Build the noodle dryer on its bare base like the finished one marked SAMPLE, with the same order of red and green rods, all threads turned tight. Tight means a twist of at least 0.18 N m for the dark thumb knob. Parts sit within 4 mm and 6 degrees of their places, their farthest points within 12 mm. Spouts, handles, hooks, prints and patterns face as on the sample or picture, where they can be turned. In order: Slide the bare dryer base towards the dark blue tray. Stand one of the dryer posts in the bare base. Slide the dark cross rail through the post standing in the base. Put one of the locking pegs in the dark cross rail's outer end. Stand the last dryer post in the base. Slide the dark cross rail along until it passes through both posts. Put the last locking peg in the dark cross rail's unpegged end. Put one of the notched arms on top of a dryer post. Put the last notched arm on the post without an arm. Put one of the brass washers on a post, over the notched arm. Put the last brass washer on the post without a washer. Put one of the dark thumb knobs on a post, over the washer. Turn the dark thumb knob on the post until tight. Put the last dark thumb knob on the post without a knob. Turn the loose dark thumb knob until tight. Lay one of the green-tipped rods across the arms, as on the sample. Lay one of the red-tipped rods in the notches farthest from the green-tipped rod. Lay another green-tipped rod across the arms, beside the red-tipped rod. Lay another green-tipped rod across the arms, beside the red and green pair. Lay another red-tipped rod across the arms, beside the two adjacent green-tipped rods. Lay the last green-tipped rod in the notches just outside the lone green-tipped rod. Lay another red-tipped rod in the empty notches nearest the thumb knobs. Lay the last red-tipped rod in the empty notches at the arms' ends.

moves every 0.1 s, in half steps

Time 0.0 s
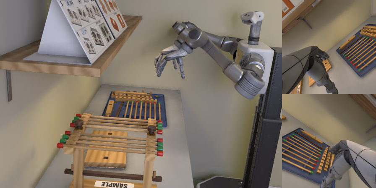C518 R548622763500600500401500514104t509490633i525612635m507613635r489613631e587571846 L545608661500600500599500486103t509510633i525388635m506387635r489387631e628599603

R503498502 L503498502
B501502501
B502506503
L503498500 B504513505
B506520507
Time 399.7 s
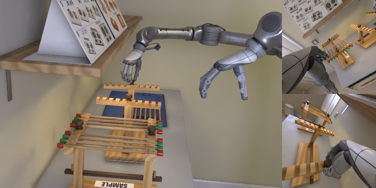C518 R496614649500600500440500420029t515527634i525573636m506573635r489573632e595557685 L566575487500600500600500494103t509510633i525388635m506387635r489387631e653566435

R503498502500536500500e514478525
R505498504500558500500t500501500i500499500m500501500r500496500
R506498502500574500500t501511497i499495498m500499499r500496500
R506498502499580502500t502521493i499490496m500495498
R504498501499582502500t503527490i498486495m500492497
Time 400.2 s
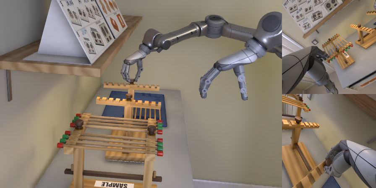C518 R496614649501600500406501467021t516533634i525569635m507572635r489566632e600546692 L566575487500600500600500494103t509510633i525388635m506387635r489387631e653566435

R503498500500588500500t503528489i498484494m500490496e495488484
R503498500502598501500t502528489i498483494
R502498501502606501500t503529489i498482494m499488496r500499500
R502498501500608503500t502528489i498483494
R504498501502600501500t502526490i497485495m499489496e463508411
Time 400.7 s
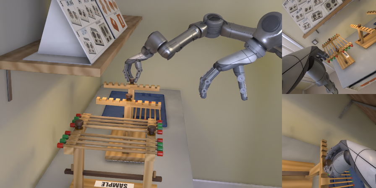C518 R496614649500600500415500553020t516534633i526568635m506571635r489565632e596545683 L566575486500600500600500494103t509510633i525388635m506387635r489387631e653566435

R504496501500582500500t502523492i497487496m500490497
R503498502501556498500t501520493i497488496m500491497
R505498504501528498500t501518494i498489496m500492497
Rt501516495i498491497
R506498505500504500500t501515495m499493497
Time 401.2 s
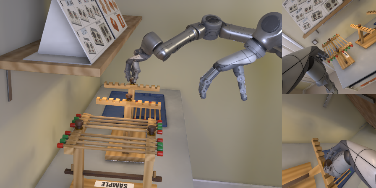C518 R496614649500600500437500578021t516533634i526568635m507571635r489565632e591546672 L566575486500600500600500494103t509510633i525388635m506387635r489387631e653566435

Rt501515496i498492498
Rt501515496
Rt501518494i498491497
R503498502500498500500t501510497i499495498m500496498
R503500502500490500500t500501500i500499500m500499500
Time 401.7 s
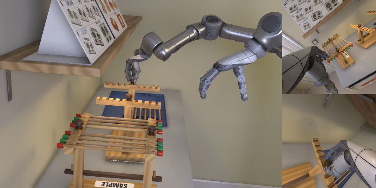C518 R496614648500600500436500577021t516532634i526568635m507571635r489565632e591546672 L566575486500600500600500494103t509510633i525388635m506387635r489387631e653566435

R504500505500470500500t500499500i500501500m500501500r500501500
R504500505500440500500e518494550
R504502505500414500500t500500499i500501500m500501500r500502500
R505500504500404500500t500499500i500501500m500501500r500502500
R503498502497404500500t499497500i500503500m500504500r500504500e526508559
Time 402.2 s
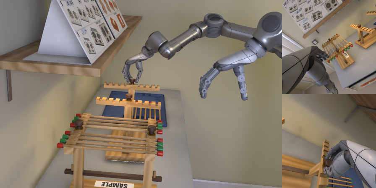C518 R496614649501600501405500531025t515530634i526570635m506573635r489567632e597545686 L566575487500600500600500494103t509510633i525388635m506387635r489387631e653566435

R503498502497406500500r500503500
R503496500497408500500m500501500
R502496501497414500500m500499500
R502496501499418502500i500501500m500498500r500501500
R503496502499424502500r500502500
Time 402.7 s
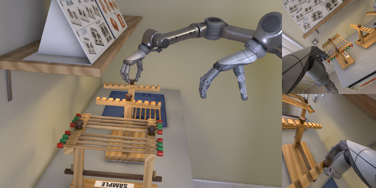C518 R496614649500600501415501447030t515528634i526573635m506575635r489571632e599549692 L566575486500600500600500494103t509510633i525388635m506387635r489387631e653566435

R503498502497432500500i499501500r500503500
R503498502498440499500t500499500i499501500r500504500
R504500501500454500500
R506500499500476500500
R506498502
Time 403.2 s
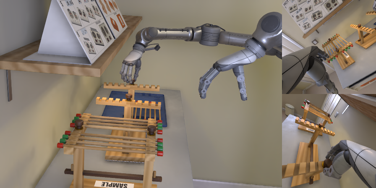C518 R496614649500600500442500419031t515527634i525574635m506574635r489575632e595557684 L566575486500600500600500494103t509510633i525388635m506387635r489387631e653566435

hold
hold
hold
hold
R503498500
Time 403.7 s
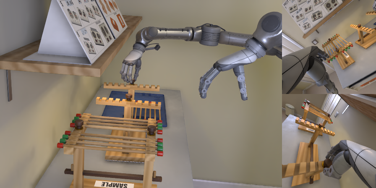C518 R496614649500600500441500419031t515527634i525574635m506574635r489575632e595557684 L566575486500600500600500494103t509510633i525388635m506387635r489387631e653566435

hold
R504498501
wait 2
Rt500502500i499498500m500498500r500496500
R506500502500502500500t501504500i499496500m500495500r500494500
R506498502500504500500i500496500
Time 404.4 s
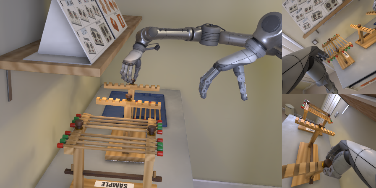C518 R496614649500600500441500419027t515529634i525572635m506572635r489571632e595557684 L566575486500600500600500494103t509510633i525388635m506387635r489387631e653566435

R506498502t501503500i500496500m500496500
R504498501499502502500t500506499i500497499m500499499r500497500
R503498502500508500500t502523493i498488496m500494498r500497500
R505498504500528500500t504536485i498481493m500490496e510480517
R505498504500546500500t504536484i498480492
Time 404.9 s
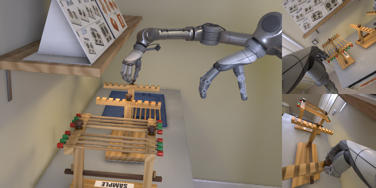C518 R495614649500600500433501426021t516533633i525570635m507570635r489566632e596555687 L566575486500600500600500494103t509510633i525388635m506387635r489387631e653566435

R506498502499556502500t504534486i497479493m499488496r500498500
R504498501499560502500t503531487i496480493
R504498501500558500500t503527490i497483495m499489496
R504498501500552500500t502523492i498486496m500491497
R503498500499534502500t501518494i497488496m500493497
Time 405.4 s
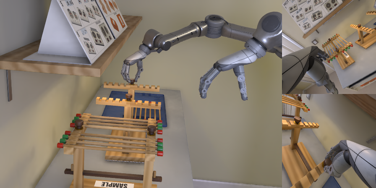C518 R496614649500600500406500466020t516533634i527569635m506569635r489565632e600546692 L566575486500600500600500494103t509510633i525388635m506387635r489387631e653566435

Rt501514496i497491497m500495498
Rt501511497i497493498m500496498
Rt501510497i498494498m500495498
Rt501510497
Rt501514496i498492498m500494498
Rt502519495i498490497m500493498
Rt502522493i497488496m500492497
Rt502521493
Rt502519494
Rt502518495i498489497
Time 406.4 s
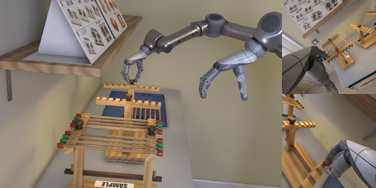C518 R496614648500600500404500471021t516532634i525569635m507570635r489564632e600545692 L566575486500600500600500494103t509510633i525388635m506387635r489387631e653566435

R504498505501502498500t502517495i498490497m500493498
Rt501517495
Rt501515495i498491497
Rt501514496
Rt501514496m500494497
Rt501507498i499496499m500497499
Rt500501500i500500501m500500501
Rt500499500i500501500m500501500r500501500
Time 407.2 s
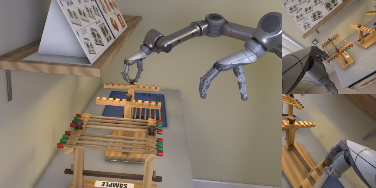C518 R496614649500600500404500471023t515531634i526570636m507571636r489564632e600545692 L566575486500600500600500494103t509510633i525388635m506387635r489387631e653566435

hold
Ri500501499m500501499r500502500
Rt500500499
hold
Ri499500500
Rt500499501r500505500
Rt500505499i499497499m499498499r500501500
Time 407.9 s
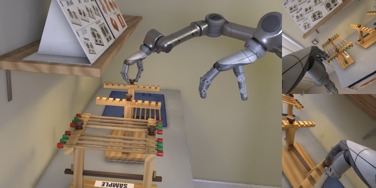C518 R496614649500600500404501472026t515530634i525572635m507572635r489569632e600545692 L566575486500600500600500494103t509510633i525388635m506387635r489387631e653566435

Rt501512498i499493499m499496499r500502500
R503500502t501510498i499495499m500497499r500501500
R503500502499498502500t500503500i499499500m501500500r500503500
R503500502500490503500t499497500i500502500m500503500r500505500
R503500502500478503500t499495500i500503500m500503500r500505500
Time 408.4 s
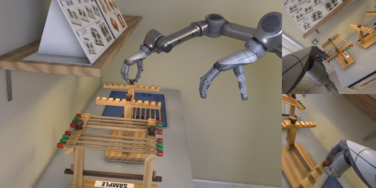C518 R496614649499600500406500467026t515530634i525572635m507573635r489573632e600545692 L566575486500600500600500494103t509510633i525388635m506387635r489387631e653566435

R503500502500468500500t499495500i500503500m500503500
R502500501500464500500
R502498501500470500500e487518483
R504498501
hold
